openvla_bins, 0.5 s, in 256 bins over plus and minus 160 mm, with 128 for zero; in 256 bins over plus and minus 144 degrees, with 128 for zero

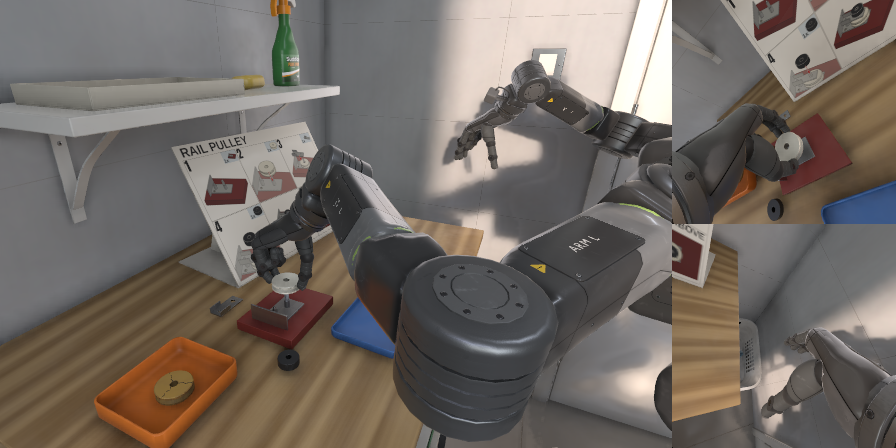R 364 -168 1006, 0 92 39, -52 -33 79, 96, tips 15 -12 123, 21 106 124, 4 106 125, -13 107 122, -28 104 102. L -84 91 652, -1 92 39, 89 19 -42, 43, tips 15 -18 124, 24 -76 125, 6 -77 125, -11 -42 56, -22 -42 51. Base. Camera 419, 0 -92 -39

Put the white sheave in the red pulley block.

128 128 128 128 128 128 255 128 128 128 128 128 128 128 128 128 128 128 128 128 128 128 126 137 132 128 128 128 76 128 128 128 128 128 128 128 128 128 128 128 128 128 128 128 128 128 128
